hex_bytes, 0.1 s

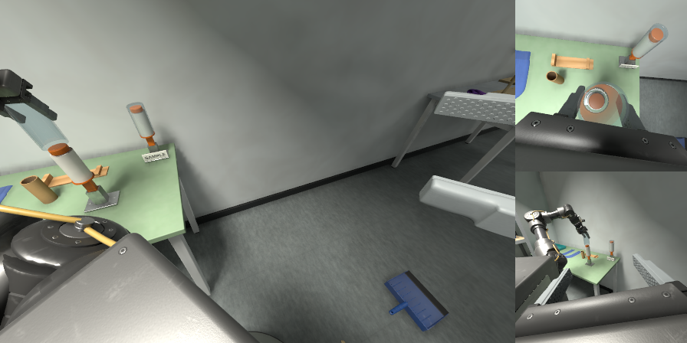R 157 83 130, -82 7 57, 56 -17 81, 110. L -558 210 446, -12 86 50, 97 0 23, 58. Camera 536, 0 66 75, 100 0 0

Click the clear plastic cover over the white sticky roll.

8008008008008008000007EE80382E8008008008FC
